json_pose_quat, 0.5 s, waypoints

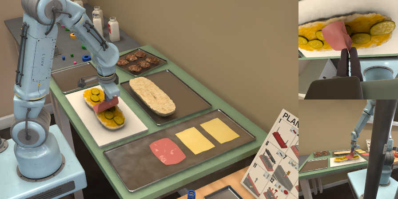R 366 93 988, 0 15 -99, -1 -99 -15, 4. Base. Camera -65 -1098 1787, 38 75 -55, 88 -48 -4
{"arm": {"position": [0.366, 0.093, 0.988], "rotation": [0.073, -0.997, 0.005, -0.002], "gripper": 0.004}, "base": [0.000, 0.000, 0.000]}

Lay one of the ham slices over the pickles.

{"arm": {"position": [0.366, 0.034, 0.944], "rotation": [0.070, -0.998, 0.008, -0.004], "gripper": 0.024}}
